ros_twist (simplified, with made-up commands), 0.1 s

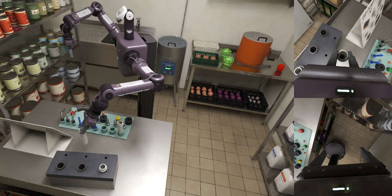R 484 -241 354, 0 0 -100, 0 -100 0, 110. L 486 554 265, 57 -3 -82, -4 -100 1, 32. Base. Camera 434 1352 1109, -30 -72 -63, -94 34 6

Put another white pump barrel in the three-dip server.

right_twist: {linear: {x: 0.000, y: 0.000, z: 0.000}, angular: {x: 0.00, y: 0.00, z: 0.00}}
right_gripper: {position: 0.110}
left_twist: {linear: {x: 0.191, y: 0.147, z: 0.036}, angular: {x: -0.01, y: -0.03, z: 0.69}}
left_gripper: {position: 0.027}
cmd_vel: {linear: {x: 0.000, y: 0.000}, angular: {z: 0.00}}
